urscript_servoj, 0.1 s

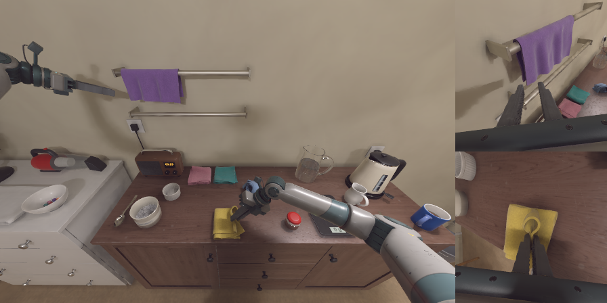R joints 50 36 -68 107 75 -64 60, 536 -30 147, 0 57 -82, 0 -82 -57, 6. L joints 98 55 -68 47 124 -71 -51, 817 502 635, 66 -62 -42, -68 -73 0, 30. Torso joints 750. Base. Head 0 35. Camera 144 2 800, 82 0 -58, 0 -100 0
servoj([0.8665, 0.6298, -1.1842, 1.8713, 1.3110, -1.1187, 1.0465]) # right
rq_move(243) # right
servoj([1.7110, 0.9555, -1.1943, 0.8186, 2.1573, -1.2338, -0.8970]) # left
rq_move(194) # left
set_torso([0.750])
set_base([0.000, 0.000, 0.0000])
set_head([0.0003, 0.6097])

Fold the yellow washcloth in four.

servoj([0.8654, 0.6327, -1.1799, 1.8726, 1.3187, -1.1157, 1.0423]) # right
rq_move(183) # right
set_base([0.000, 0.000, 0.0001])
set_head([-0.0015, 0.6096])
